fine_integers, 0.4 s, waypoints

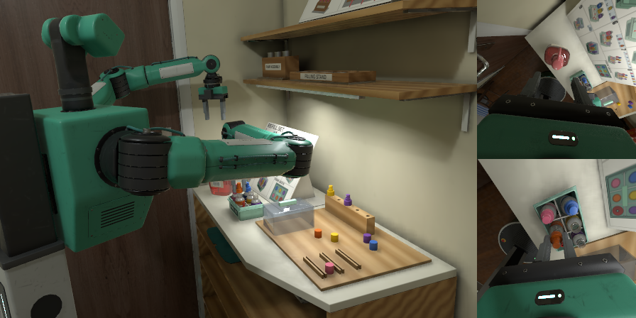R 592 27 898, 0 -1 -100, 79 -62 0, 24. L 699 253 1128, 1 -1 -100, 33 -94 1, 64. Base. Camera -316 -936 1347, 67 70 -25, 71 -70 -6
59199,2657,89832,28179,13741,-82,2362,69858,25317,112843,30889,5286,73,6391,0,0,0

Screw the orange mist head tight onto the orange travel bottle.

59151,2495,88727,28183,13741,-86,0,69860,25313,112834,30904,5289,80,6391,5,-2,0
